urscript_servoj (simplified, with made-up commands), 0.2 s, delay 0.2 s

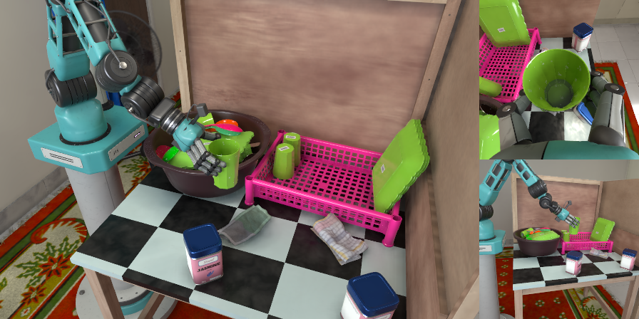R joints 25 29 118 -26 -17 62, 589 -130 289, 81 7 -58, 10 -100 1, 60, tips 0 -40 122, 19 35 123, 0 35 123, -19 32 123. Camera 899 -741 775, -32 75 -58, 92 39 -1
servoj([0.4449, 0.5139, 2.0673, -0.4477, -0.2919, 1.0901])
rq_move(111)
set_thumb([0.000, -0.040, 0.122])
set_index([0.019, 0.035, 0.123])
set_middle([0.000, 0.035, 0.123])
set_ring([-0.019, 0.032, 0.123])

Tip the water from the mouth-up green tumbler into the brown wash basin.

servoj([0.5936, 0.4651, 2.1141, -0.7525, -0.0116, 0.6941])
rq_move(147)
set_thumb([0.000, -0.022, 0.120])
set_index([0.019, 0.026, 0.122])
set_middle([0.000, 0.026, 0.122])
set_ring([-0.019, 0.021, 0.121])
